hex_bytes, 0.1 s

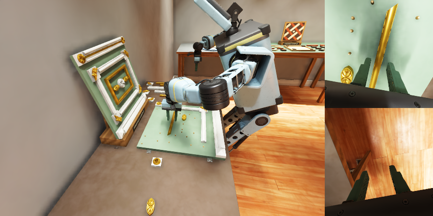R 305 525 1489, -1 100 0, 18 0 98, 44. L 32 570 760, -1 100 1, -98 -1 21, 34. Base. Camera 623, -3 54 84, 100 5 0

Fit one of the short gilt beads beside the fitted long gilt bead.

80080080080080080099079681D79B7FB800781B0B800800800
